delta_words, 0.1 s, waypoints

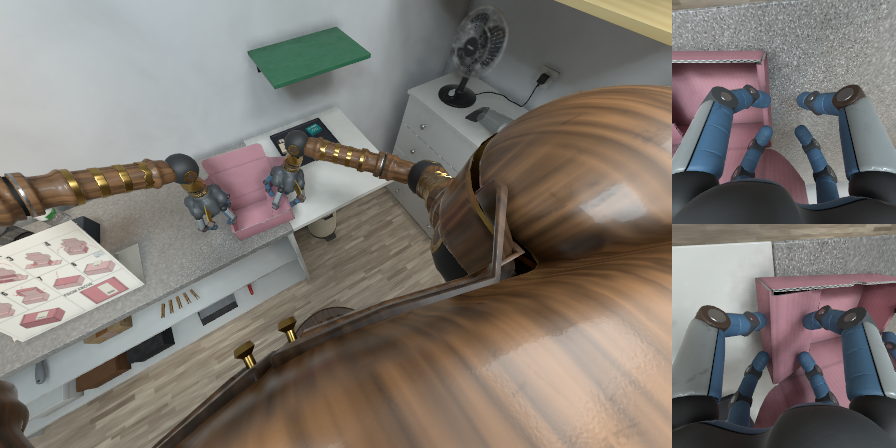R -224 775 535, -36 93 -11, -89 -31 33, 70, tips 0 -45 179, 45 2 178, 0 44 179, -45 -1 179. L -447 752 427, -9 100 2, -32 -1 -95, 56, tips 0 37 179, 38 0 179, 0 -38 179, -37 0 178. Base. Camera 848, 0 88 47, 100 0 0

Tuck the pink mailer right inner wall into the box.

R left 2 down 5 near 1 tipaway 2 tipright 4 close 1t500500500i501500500m500500500r501502499 L down 10 near 1 cw 1 tipleft 1 open 1t500500500i524499507m500500500 B500500500
